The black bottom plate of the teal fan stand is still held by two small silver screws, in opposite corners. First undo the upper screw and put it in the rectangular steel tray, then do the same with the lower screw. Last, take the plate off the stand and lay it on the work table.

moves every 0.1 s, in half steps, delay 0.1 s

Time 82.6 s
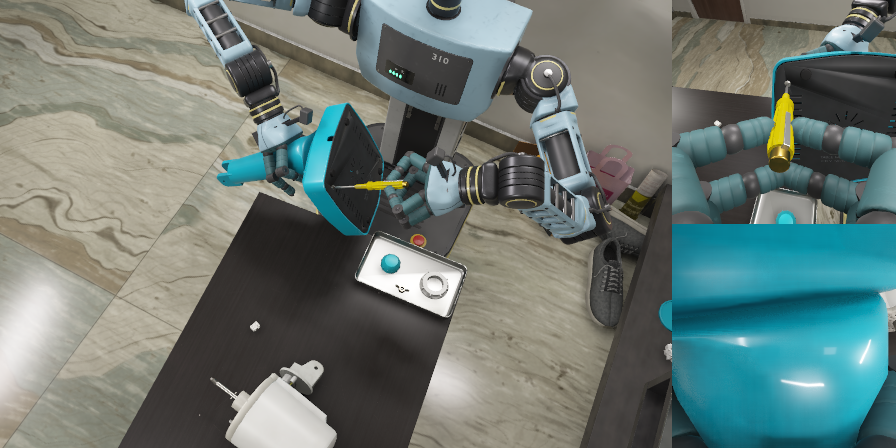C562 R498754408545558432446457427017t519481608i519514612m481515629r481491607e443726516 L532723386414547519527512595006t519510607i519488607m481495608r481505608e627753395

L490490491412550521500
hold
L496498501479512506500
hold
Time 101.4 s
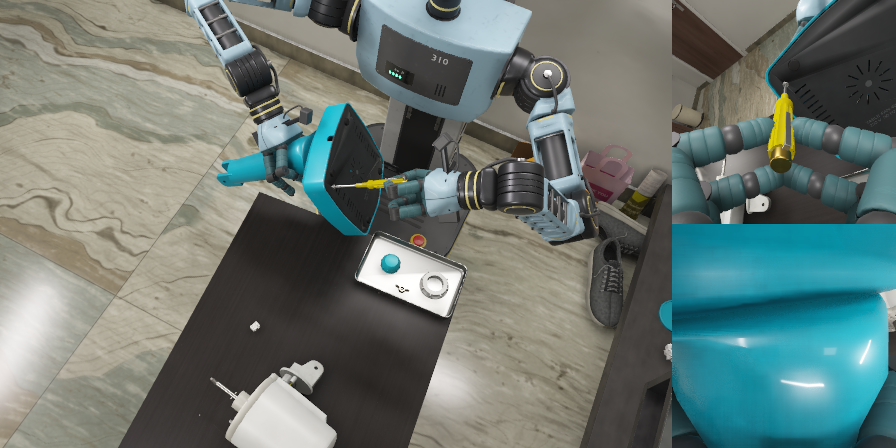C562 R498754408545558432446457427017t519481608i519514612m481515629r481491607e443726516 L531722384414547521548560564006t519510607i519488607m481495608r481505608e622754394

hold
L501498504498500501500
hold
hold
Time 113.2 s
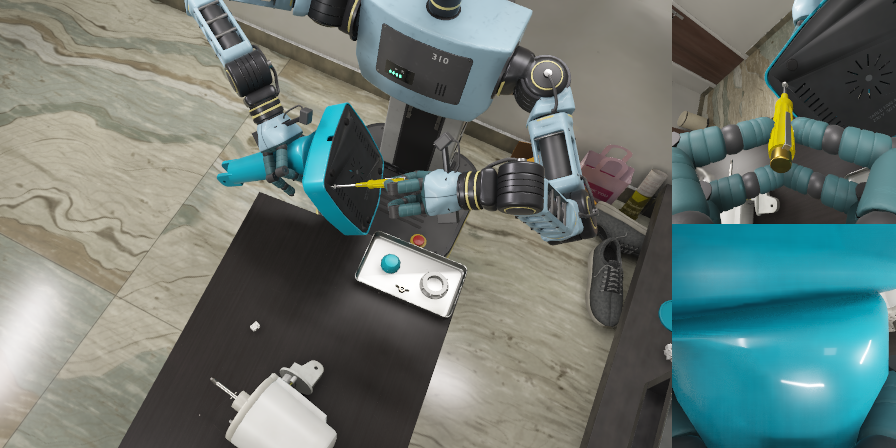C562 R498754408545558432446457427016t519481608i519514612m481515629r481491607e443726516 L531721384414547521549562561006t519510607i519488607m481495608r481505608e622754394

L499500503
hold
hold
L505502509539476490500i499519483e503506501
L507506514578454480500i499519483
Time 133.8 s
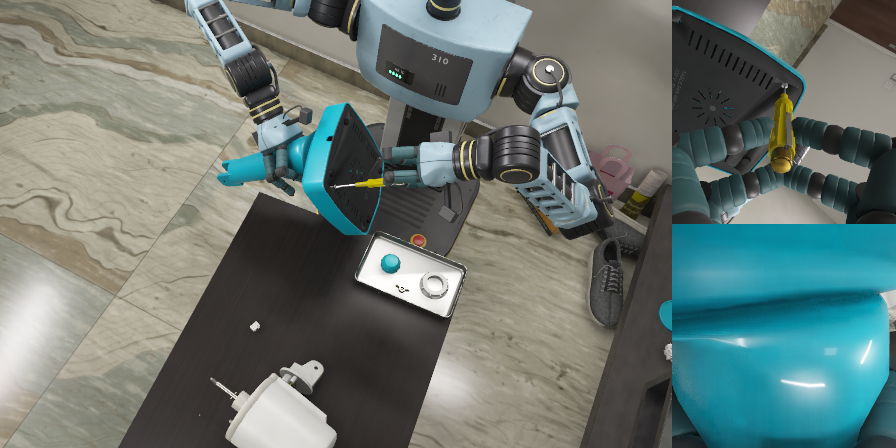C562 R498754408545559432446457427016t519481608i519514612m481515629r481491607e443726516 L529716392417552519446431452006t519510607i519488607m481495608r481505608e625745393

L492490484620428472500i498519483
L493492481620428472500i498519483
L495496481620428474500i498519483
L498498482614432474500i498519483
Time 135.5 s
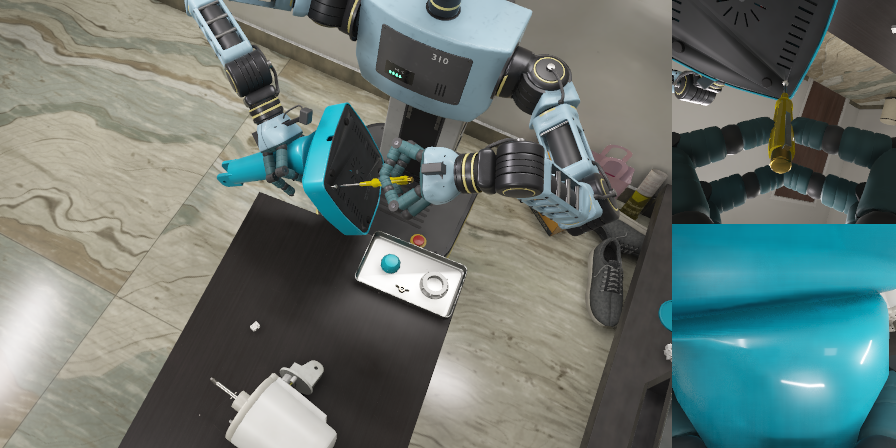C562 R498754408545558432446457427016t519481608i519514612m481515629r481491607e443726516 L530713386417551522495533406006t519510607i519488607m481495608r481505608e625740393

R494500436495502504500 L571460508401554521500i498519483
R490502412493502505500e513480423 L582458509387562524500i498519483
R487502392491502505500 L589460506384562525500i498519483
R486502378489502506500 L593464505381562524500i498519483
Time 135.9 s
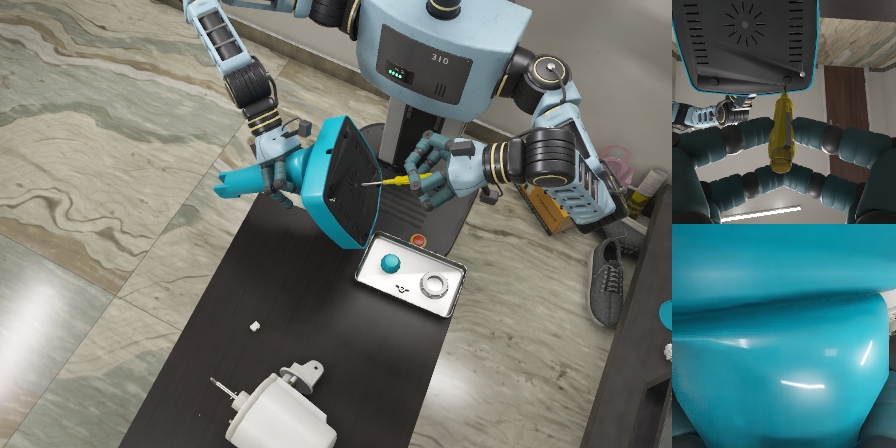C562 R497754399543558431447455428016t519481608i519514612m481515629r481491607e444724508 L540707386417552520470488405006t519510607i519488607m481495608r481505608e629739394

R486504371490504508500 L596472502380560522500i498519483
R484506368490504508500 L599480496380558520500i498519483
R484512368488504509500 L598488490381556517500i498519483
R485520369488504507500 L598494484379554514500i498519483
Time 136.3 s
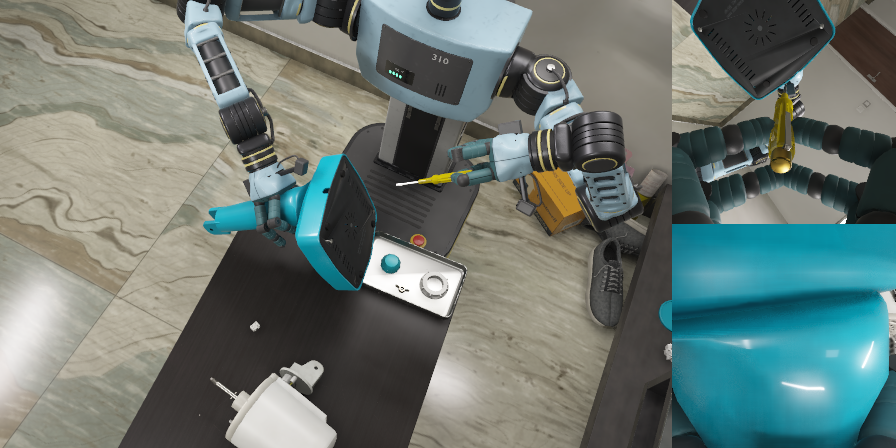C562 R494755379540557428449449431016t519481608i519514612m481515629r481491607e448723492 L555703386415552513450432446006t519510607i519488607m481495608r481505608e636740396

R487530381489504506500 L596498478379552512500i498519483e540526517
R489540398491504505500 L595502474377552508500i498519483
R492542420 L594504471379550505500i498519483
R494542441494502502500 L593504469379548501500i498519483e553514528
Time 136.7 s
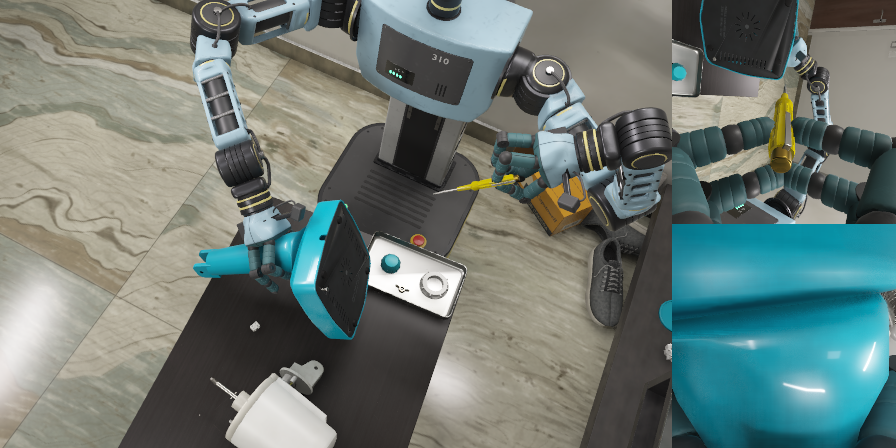C562 R492760359537555425451443434016t519481608i519514612m481515629r481491607e456729476 L570702382414550503451414514006t519510607i519488607m481495608r481504608e644744399

R495536463 L587502469380544497500i498519483e554514532
R498532482 L579500472378542493500i498519483
R498524494 L568496476379540488500i498519483e548504532
R498520501 L555498480384536484500i498519483e540506528
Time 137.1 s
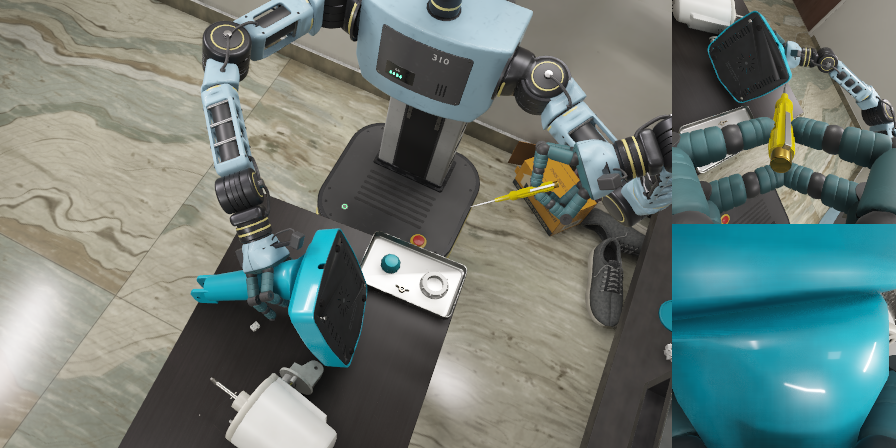C562 R491767351536554424451441435016t519481608i519514612m481515629r481491607e460734469 L584703376413548492462445574006t519510607i519488607m481495608r481504608e652746403

R499512503 L538496486414526486500i498519483e528498520
Li498519483
Li498519483
Li498519483
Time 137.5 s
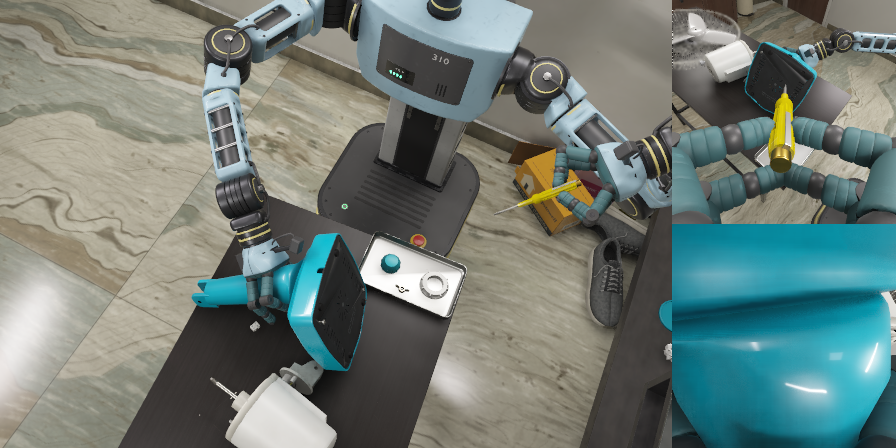C562 R491770350536553423451441436016t519481608i519514612m481515629r481491607e460736469 L592702373414547481474492596006t519510607i519488607m481495608r481505608e657747407

L499500503i498519483
Li498519483
Li498519483
R501502502499500503500t500508494i500490493m500495499r500515481 Li498519483
Rt500503498i500497498m500498500r500507493 Li498519483
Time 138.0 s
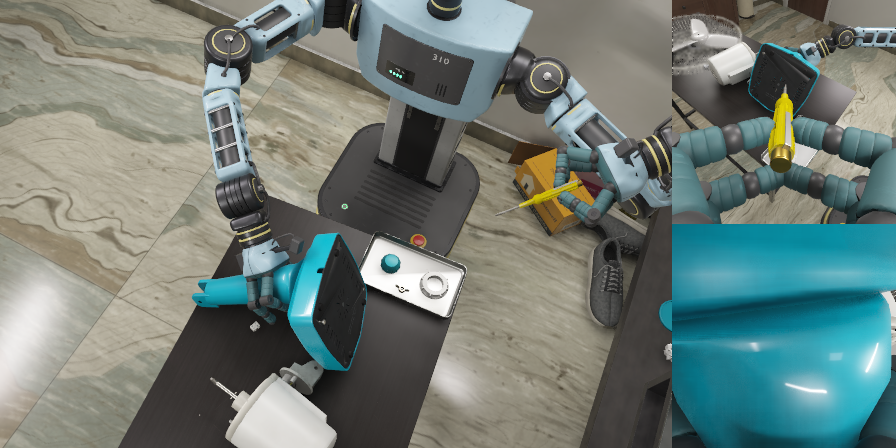C562 R491770350536554424451441436016t519481608i519514612m481515629r481491607e461736468 L592703373414547480475495597006t519510607i519488607m481495608r481505608e657747407

Rt500499500i500501500m500501501r500499500 Li498519483
Rt500497500i500503500m500503502r500497500 Li498519483
Rt500496500i500505499m500504502r500496499 Li498519483
R499502503499500498500t500484510i500527507m500531505r500474510 Li498519483
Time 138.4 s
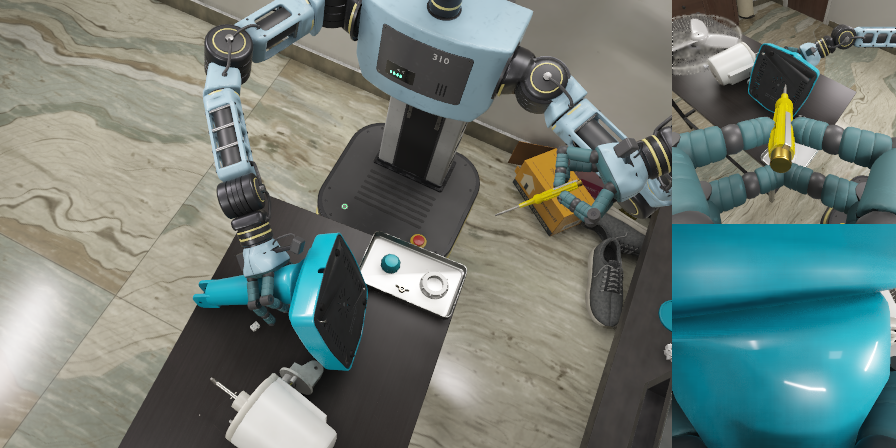C562 R491770350535554423452440436022t519478609i519516612m481518630r481487609e461736468 L592703373414547480475495597006t519510607i519488607m481495608r481505608e657747407

Rt500471521i500540518m500548501r500459522 Li498519483
Rt500470521i500528517m500554493r500457519 Li498519483
Rt500487511i500515510m500544486r500470511 Li498519483
Rt500497503m500528485r500491503 Li498519483
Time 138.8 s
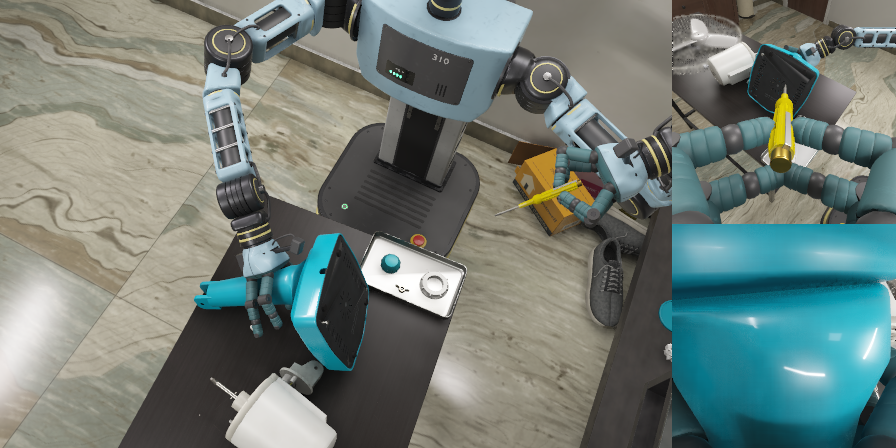C562 R491770350535554423451441436085t519448631i519549629m481567632r481448629e461736468 L592703373414547480475494597006t519510607i519488607m481495608r481505608e657747407

Rt500503501i500487501m500501499r500511502 Li498519483
Rt500505500i500484500m500480508r500518501 Li498519483
Rm500476511 Li498519483
Rm500481507r500509500 Li498519483
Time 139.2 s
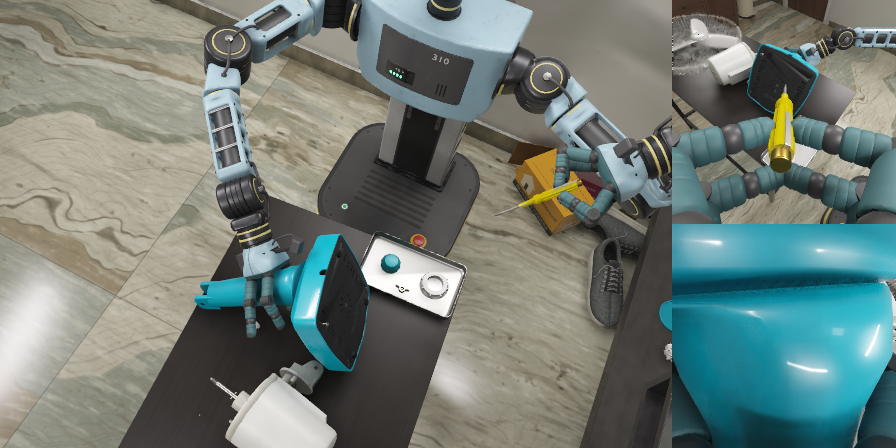C562 R491770350535554423451441436072t519451632i519539631m481571629r481454632e461736468 L592703373414547480475494597006t519510607i519488607m481495608r481505608e657747407

Rt500503500i500495495m500487503r500506500 Li498519483
Rt500504500i500496493r500505500 Li498519483
Ri500497493m500494500r500504500 Li498519483
Rt500503500i500498494m500495500r500504500 Li498519483
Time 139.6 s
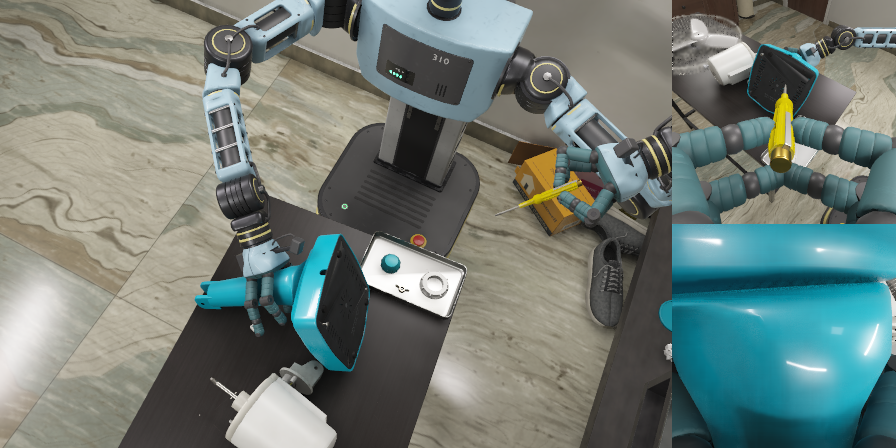C562 R491770350535554423451441436060t519456632i519532626m481555634r481461632e461736468 L592703373414547480475494597006t519510607i519488607m481495608r481505608e657747407

Rt500503500i500498494m500495500r500504500 Li498519483
Rt500503499i500498494r500504498 Li498519483
Rt500503499i500498495m500497499r500503497 Li498519483
R499498503t500501500i500500497m500500499r500500497 Li498519483
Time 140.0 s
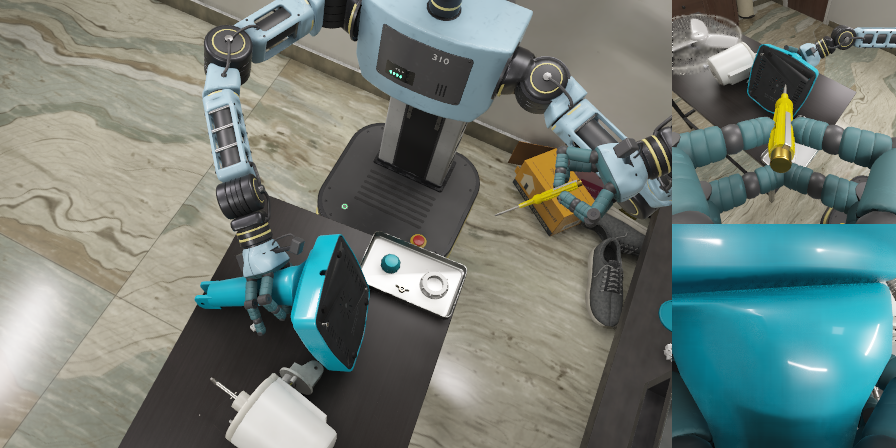C562 R491770350535554423451441436054t519459631i519530619m481550634r481466631e461736468 L592703373414547480475494597006t519510607i519488607m481495608r481505608e657747407

Rt500499500i500501498m500502499r500498497 Li498519483
Rm500503499r500497497 Li498519483
Ri500501499m500503499r500497497 Li498519483
Rt500499500m500503499r500497498 Li498519483
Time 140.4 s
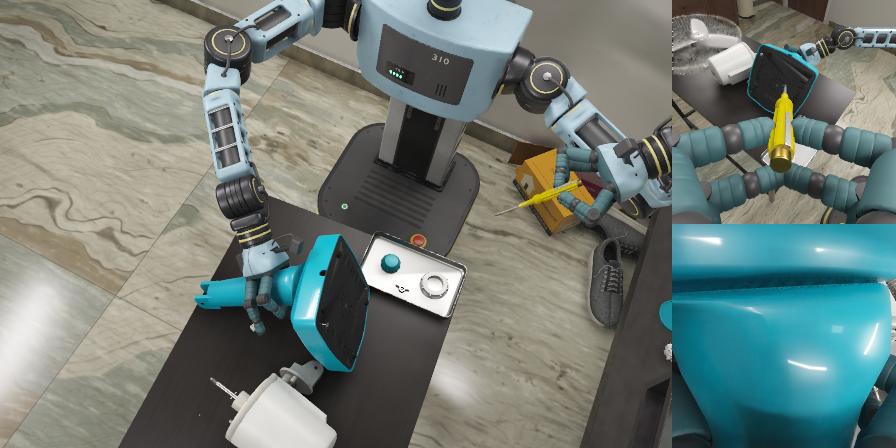C562 R491770350535554423451441436055t519459631i519530617m481551633r481464627e461736468 L592703373414547480475494597006t519510607i519488607m481495608r481505608e657747407

Rt500493500i500516514r500489504 Li498519483
Ri500518515r500489505 Li498519483
Rt500494500m500501500 Li498519483
R494492513t500496500i500508504m500496499r500494502 Li498519483
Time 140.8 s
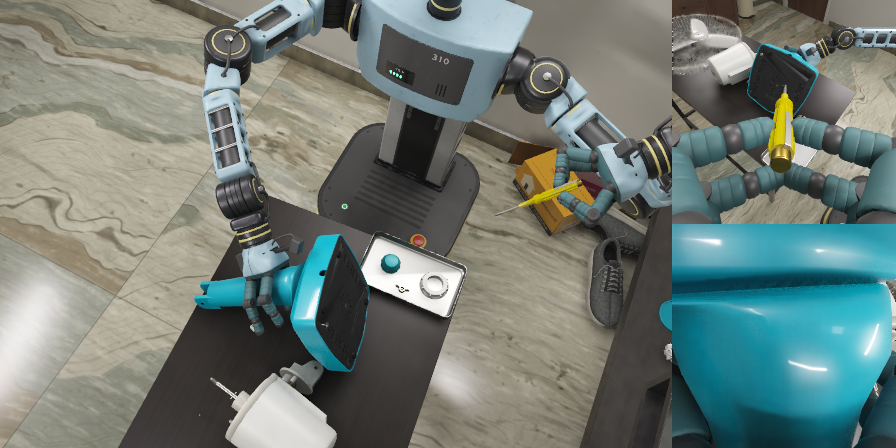C562 R491770350535554423451441436075t519453631i519544629m481554632r481454630e461736468 L592703373414547480475494597006t519510607i519488607m481495608r481505608e657747407

R486478531e481478524 Li498519483
R474460556r500498500e463470550 Li498519483
R463444581e450462573 Li498519483
R457432598 Li498519483
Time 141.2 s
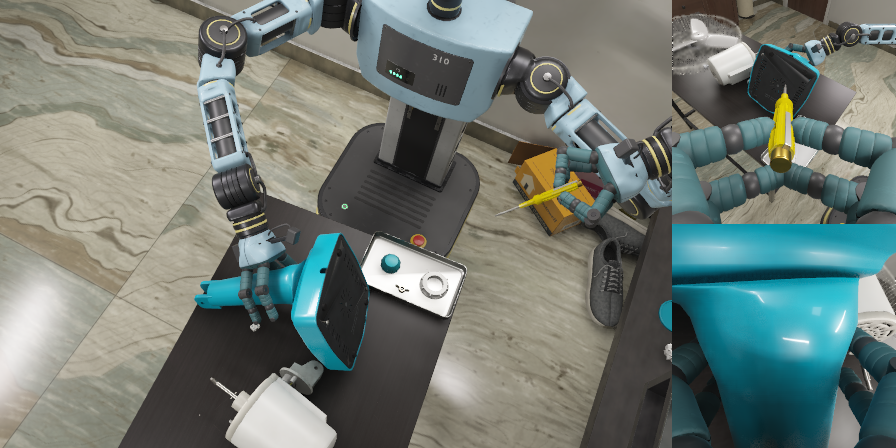C562 R488766355535553423451441436083t519450631i519549631m481550631r481450631e458733472 L592703373414547480475494597006t519510607i519488607m481495608r481505608e657747407

R451426607 Li498519483
R459438593 Li498519483
R474458563 Li498519483
Li498519483
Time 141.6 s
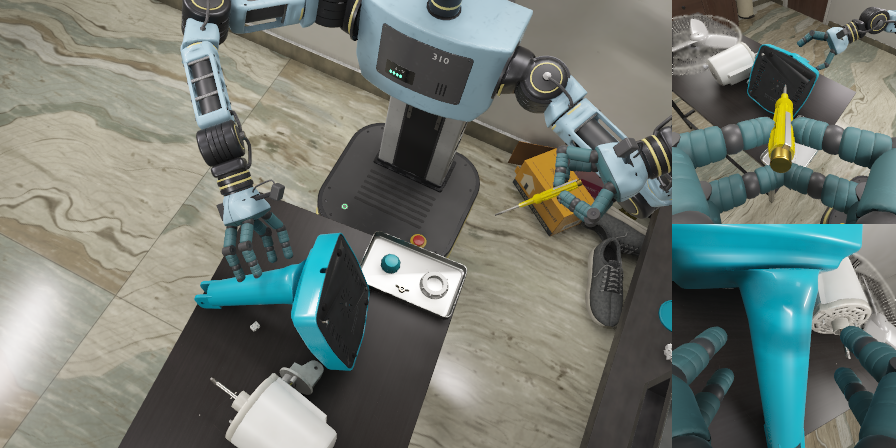C562 R481756370535553423451440437083t519450631i519549631m481550631r481450631e449728487 L592702373414547480475495597006t519510607i519488607m481495608r481505608e658747407

Li498519483
Li498519483
Li498519483
Li498519483
R510486503499502503500t500508496i500489492m500490492r500510493 Li498519483
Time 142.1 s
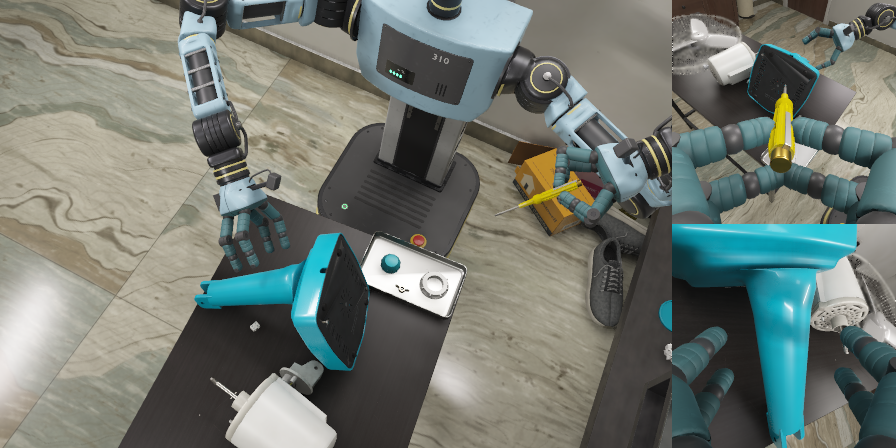C562 R481754372535553423451441436083t519450631i519549631m481550631r481450631e448727490 L592703373414547480475494597006t519510607i519488607m481495608r481505608e657747407

R526466501498506505500t500512489i500487488m500487488r500512489 Li498519483
R546442503497510510500t500515485i500481483m500481483r500518484 Li498519483
R561424504496514512500t500515484i500486485m500485485r500515485e528424494 Li498519483
R571414502495516515500t500512488i500490489m500489489r500512488 Li498519483
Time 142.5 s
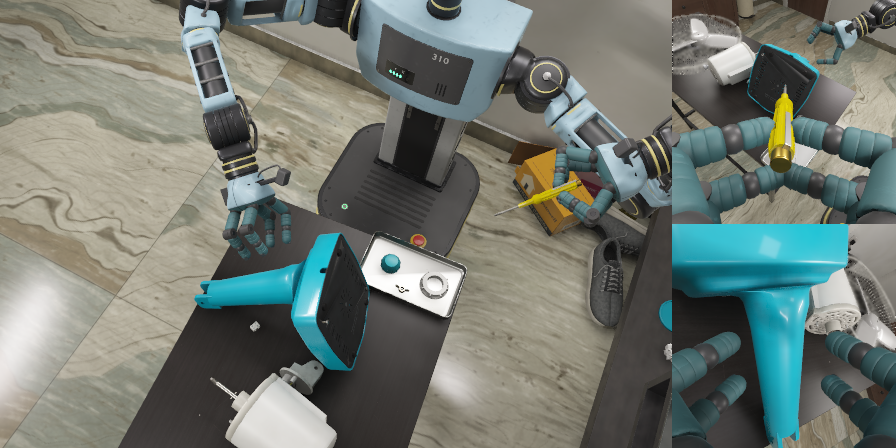C562 R485749372531554422451439438052t519465619i519533618m481533618r481465619e449724490 L592703373414547480475495597006t519510607i519488607m481495608r481505608e657747407

R573410501493518515500t500510492i500492493m500491493r500509492 Li498519483
R577414496493520515500t500509497i500491497m500492497r500508496 Li498519483
R582422485493520517500t500509499i500490498m500490498r500510498 Li498519483
R585436471492522518500t500503499i500496498m500496498r500504498 Li498519483
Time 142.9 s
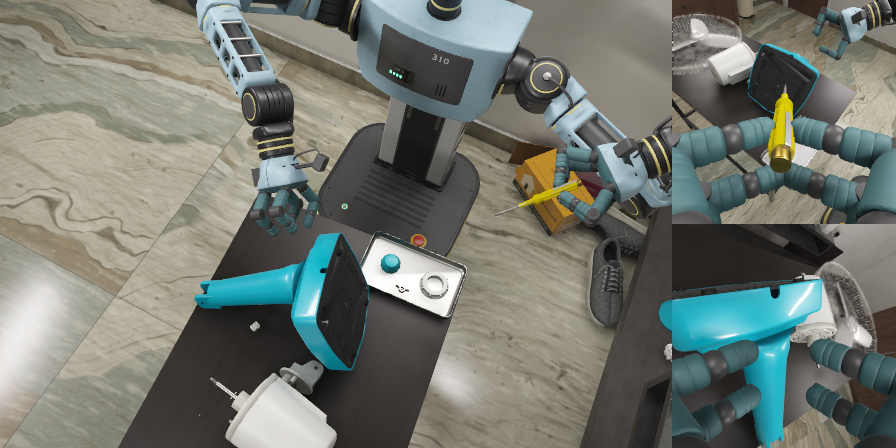C562 R498734371517553417451432446024t519480609i519521610m481521610r481478610e458707487 L592703373414547480475495597006t519510607i519488607m481495608r481505608e657747407

R589454453492522520500t500508495i500488493m500488493r500512493 Li498519483
R586476439490524519500t500503498i500496498m500496498r500504498 Li498519483
R582496428490524519500t500508496i500489494m500489494r500511494e613466417 Li498519483
R573514420492522518500t500501501i500499501m500498501r500502501e614486414 Li498519483
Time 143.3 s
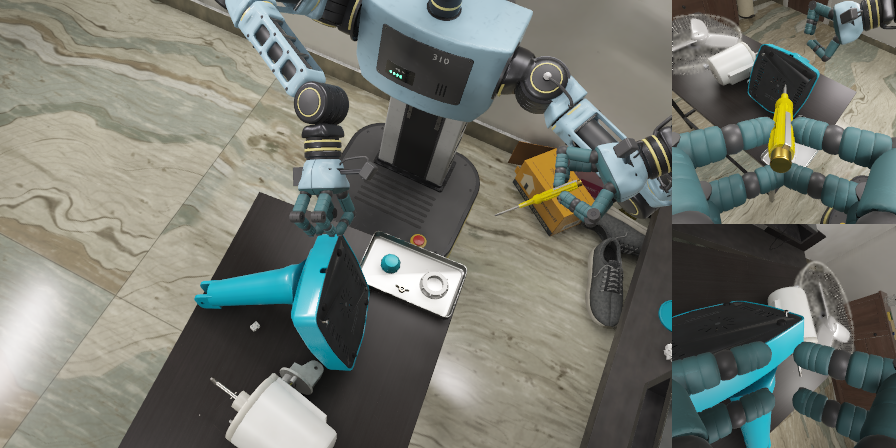C562 R510729364503551414452426454012t519485606i519513606m481513606r481486606e469700480 L592703373414547480475495597006t519510607i519488607m481495608r481505608e657747407

R564524413491520516500t500498503i500504504m500504504r500497504 Li498519483
R546534415492516513500 Li498519483
R527538420493512511500m500505503 Li498519483
R505540432i500502501r500498501 Li498519483
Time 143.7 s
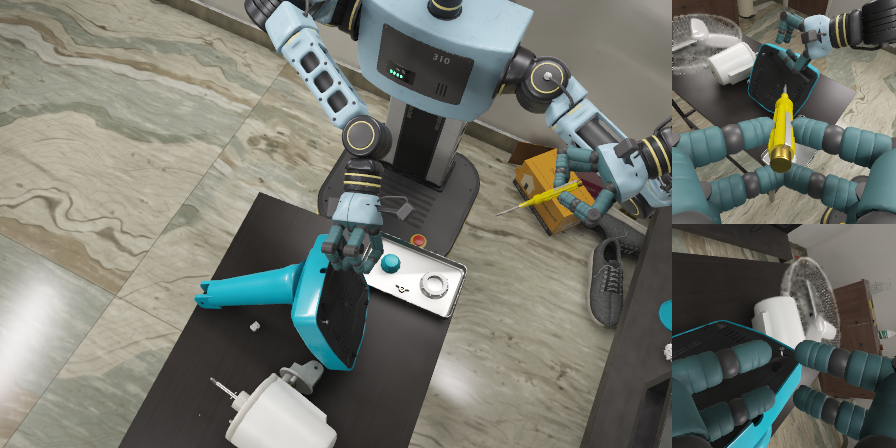C562 R519732350489548413454420462014t519485609i519515609m481515609r481485609e486699466 L592703373414547480475494597006t519510607i519488607m481495608r481505608e657747407

R489536445 Li498519483
R483530457 Li498519483
R482526468 Li498519483
R486518478 Li498519483
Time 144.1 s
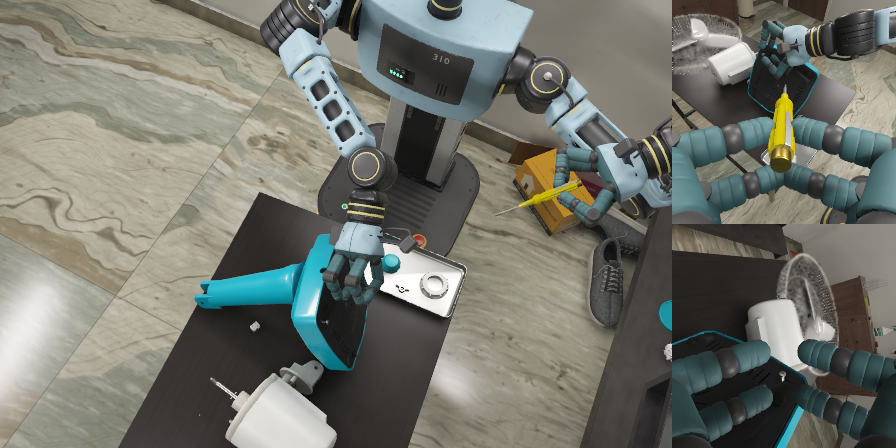C562 R518738341486547413455418464016t519484609i519516609m481516609r481484609e493706459 L592703373414547480475495597006t519510607i519488607m481495608r481505608e657747407

R491512488 Li498519483
Li498519483
Li498519483
Li498519483
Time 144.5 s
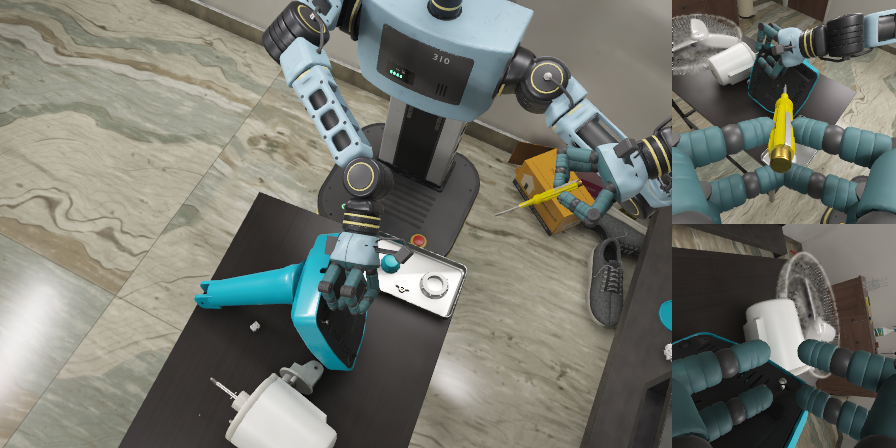C562 R517740338486546412455418464016t519484609i519516609m481516609r481484609e494709457 L592703373414547480475494597006t519510607i519488607m481495608r481505608e657747407

Li498519483
Li498519483
R495502498 Li498519483
R491510488498500501500 Li498519483
R487516481496500501500 Li498519483
R486518479 Li498519483
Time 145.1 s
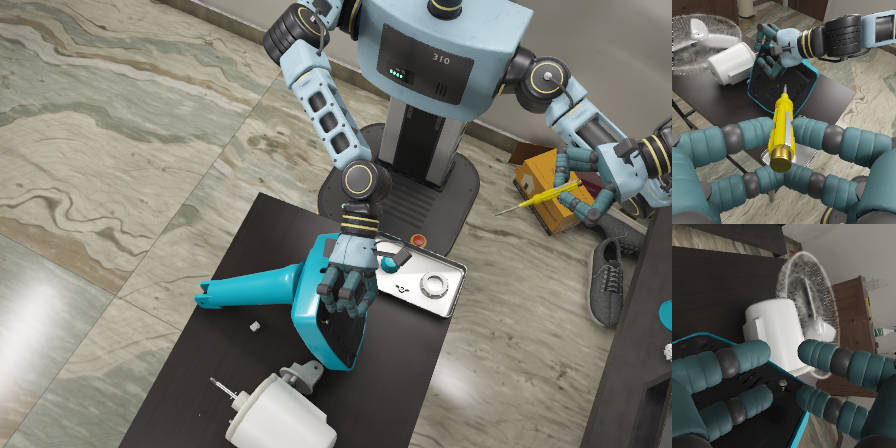C562 R516741337486546412455418464016t519484609i519516609m481516609r481484609e494710456 L592703373414547480475494597006t519510607i519488607m481495608r481505608e657747407

R489518481496500501500 Li498519483
R490514484 Li498519483
R492510490 Li498519483
R494506496498500501500 Li498519483
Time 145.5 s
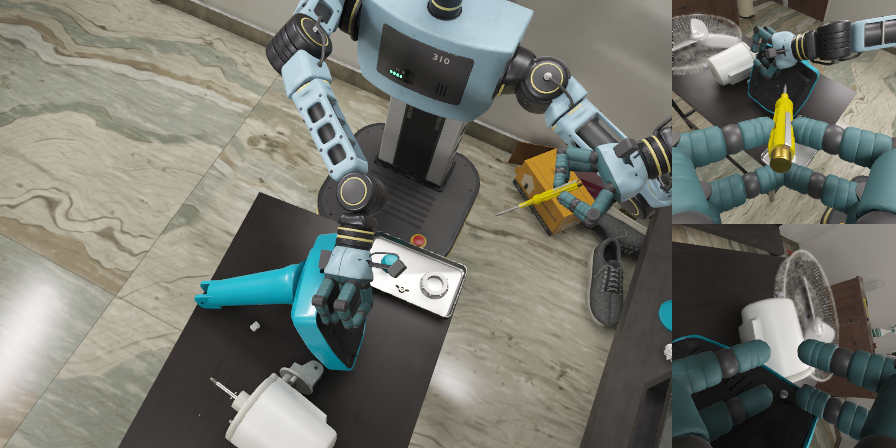C562 R514744333486545412456417465016t519484609i519516609m481516609r481484609e495713454 L592703373414547480475494597006t519510607i519488607m481495608r481505608e657747407

Li498519483
Li498519483
Li498519483
Li498519483
Li498519483
Li498519483
R497498503 Li498519483
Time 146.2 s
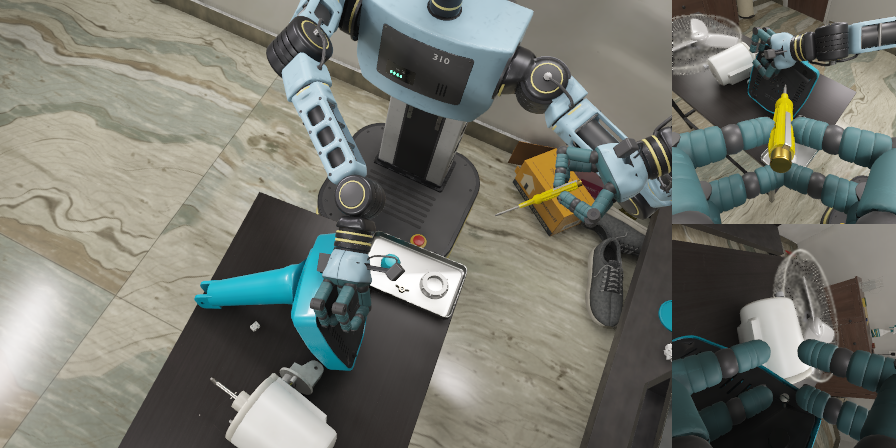C562 R514744333486544411456417466016t519484609i519516609m481516609r481484609e495714454 L592703373414547480475494597006t519510607i519488607m481495608r481505608e657747407

R497500503 Li498519483
Li498519483
Li498519483
Li498519483
R499498503 Li498519483
Li498519483
Li498519483
Li498519483
R499500503 Li498519483
Li498519483
Li498519483
Li498519483
Li498519483
Li498519483
Li498519483
Li498519483
Rt500505500i500495500m500495500r500505500 Li498519483
Li498519483
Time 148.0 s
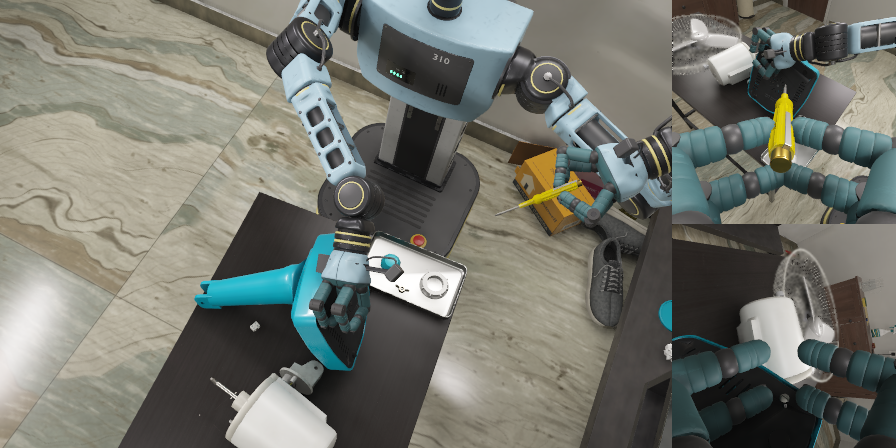C562 R513745332486544411456417466016t519484609i519516609m481516609r481484609e495714454 L592703373414547480475494597006t519510607i519488607m481495608r481505608e657747407

Rt500502499i500498499m500498499r500503499 Li498519483
Rt500506495i500490493m500490493r500510493 Li498519483
Rt500503499i500496498m500496498r500504498 Li498519483
Rt500506497i500492495m500492495r500508495 Li498519483
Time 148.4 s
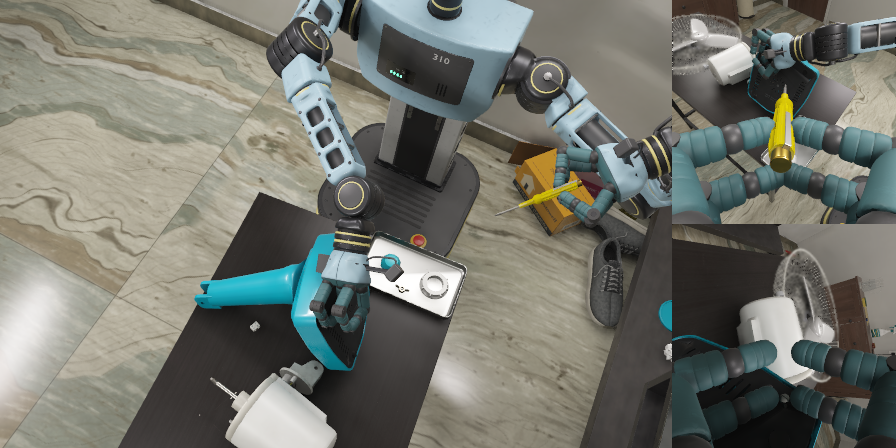C562 R513745332486544411456417466006t519489608i519511608m481511608r481489608e495714454 L592703373414547480475494597006t519510607i519488607m481495608r481505608e657747407

Rt500498503i500503504m500503503r500497503 Li498519483
Rm500504503 Li498519483
Li498519483
Li498519483
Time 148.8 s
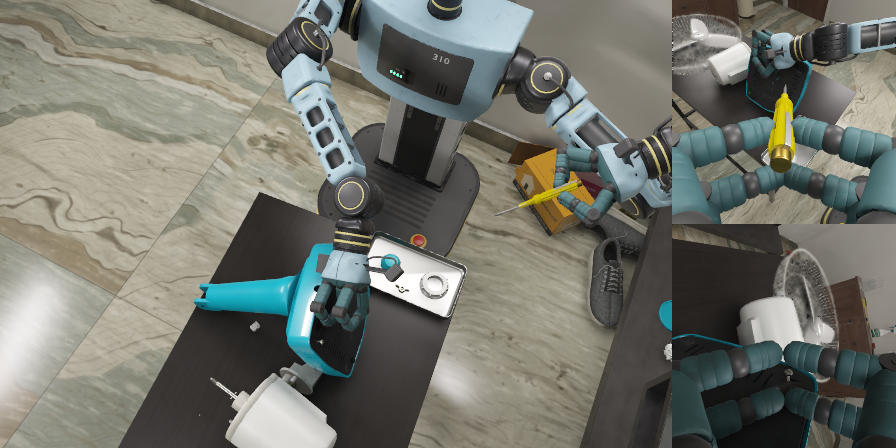C562 R513745332486544411456417466002t519491608i519509608m481509607r481491608e495714454 L592703373414547480475494597006t519510607i519488607m481495608r481505608e657747407

Rt500499500 Li498519483
Ri500501500 Li498519483
Li498519483
Li498519483
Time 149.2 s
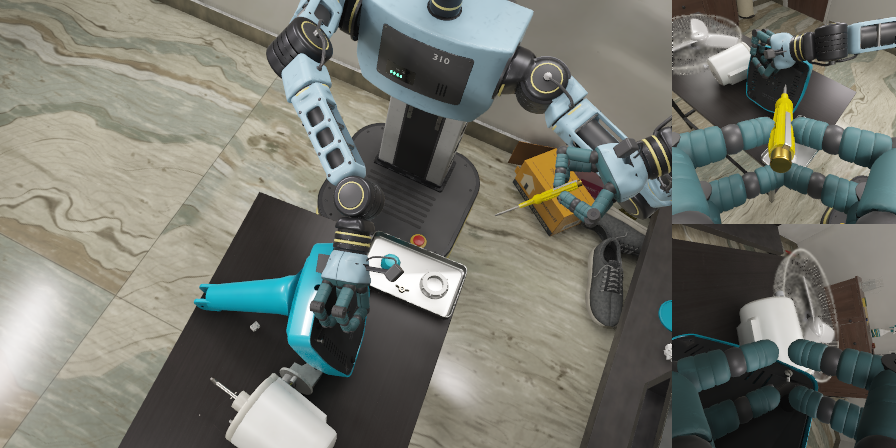C562 R513745332486544411456417466005t519489609i519510609m481511609r481489609e495714454 L592703373414547480475494597006t519510607i519488607m481495608r481505608e657747407

Li498519483
Li498519483
Li498519483
Li498519483
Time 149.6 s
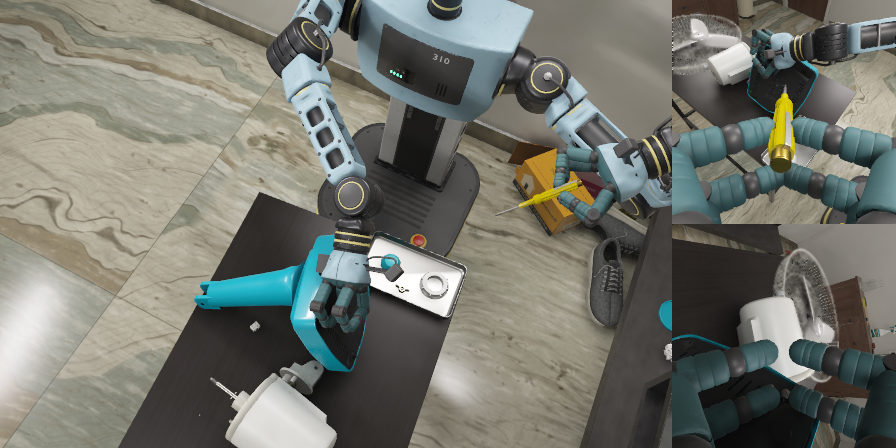C562 R513745332486544411456417466006t519489609i519511609m481511609r481489609e495714454 L592703373414547480475494597006t519510607i519488607m481495608r481505608e657747407

Li498519483
Li498519483
Rt500497500i500503500m500503501r500497500 Li498519483
Li498519483
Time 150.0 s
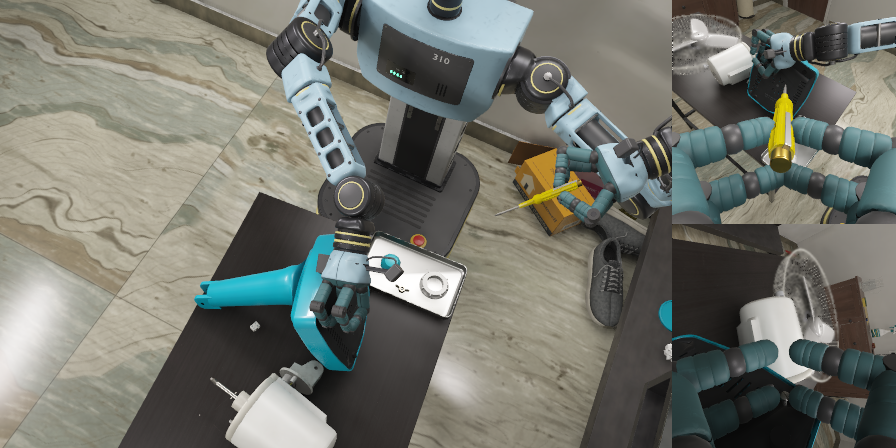C562 R513745332486544411456417466006t519489609i519511609m481511609r481489609e495714454 L592703373414547480475494597006t519510607i519488607m481495608r481505608e657747407

Rm500502500 Li498519483
Rm500501500 Li498519483
Li498519483
Li498519483
Li498519483
Li498519483
Li498519483
Li498519483
Li498519483
R499498503501502502500 Li498519483
R496498501503506503500 Li498519483
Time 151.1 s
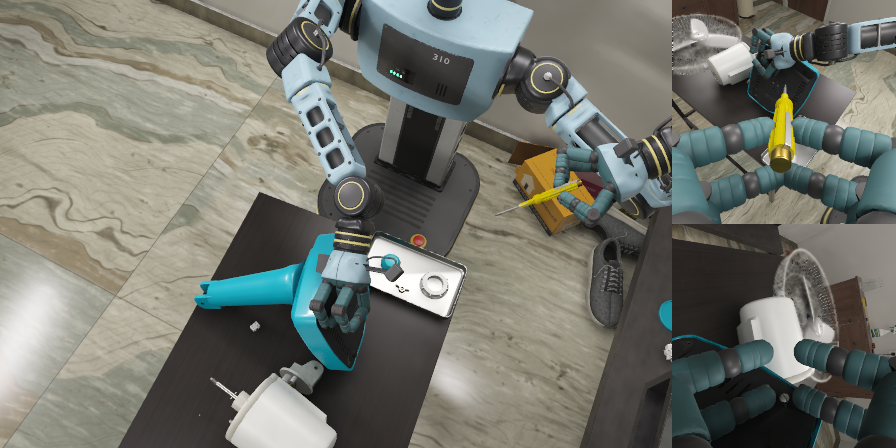C562 R513745332486544411456417466012t519486609i519514609m481514609r481486609e495714454 L592703373414547480475494597006t519510607i519488607m481495608r481505608e657747407

R498500501506510504500 Li498519483
R498500501506514506500 Li498519483
R499500503506512504500 Li498519483
R499500503503508503500 Li498519483
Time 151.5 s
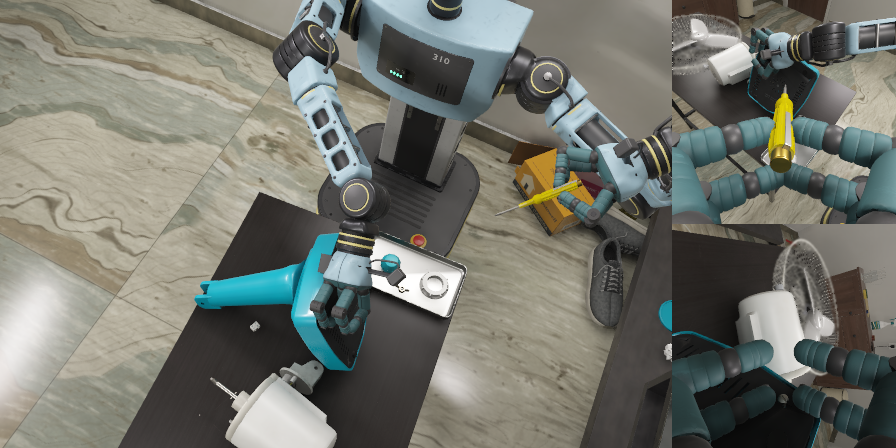C562 R513745332480546414456417465012t519486609i519514609m481514609r481486609e498715453 L592703373414547480475494597006t519510607i519488607m481495608r481505608e657747407

Li498519483
Li498519483
Li498519483
R499498504 Li498519483
Li498519483
Li498519483
Li498519483
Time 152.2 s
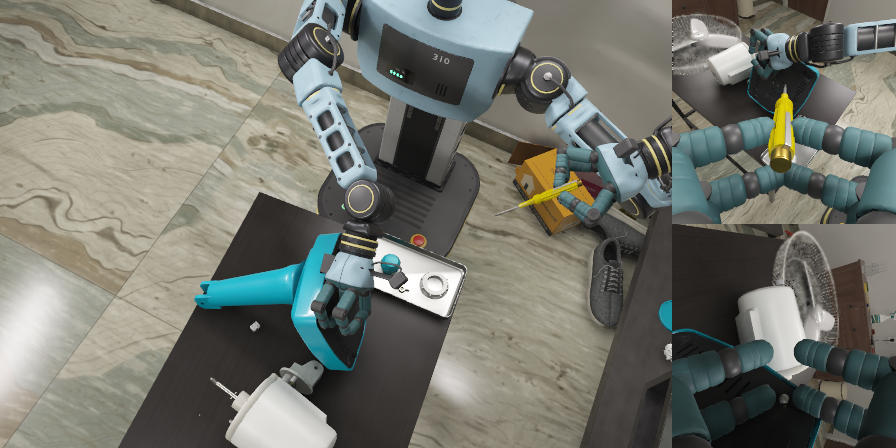C562 R513745332478547415456417466012t519486609i519514609m481514609r481486609e500716452 L592703373414547480475494597006t519510607i519488607m481495608r481505608e657747407

R498498505 Li498519483
Li498519483
Li498519483
Li498519483
Li498519483
Li498519483
Li498519483
Li498519483
Rt500501499i500498499m500498499r500502499 Li498519483
Li498519483
Rm500499499r500501499 Li498519483
Rm500499499r500501499 Li498519483
